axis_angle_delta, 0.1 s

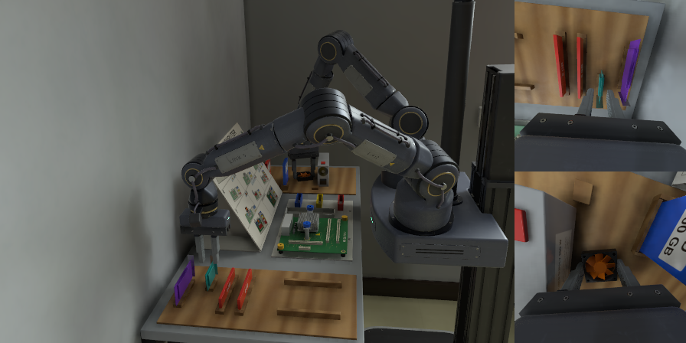R 411 -403 16, 0 0 -100, 95 33 0, 59. L 578 344 84, 0 0 -100, 100 -2 0, 24. Base. Camera 257 1326 679, 18 -92 -35, -98 -17 -5

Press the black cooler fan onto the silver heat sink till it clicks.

right position: 0.0 0.0 -0.1; rotation: -0.03 -1.00 0.00 0.1; gripper: 4.9
left position: 0.0 0.0 0.0
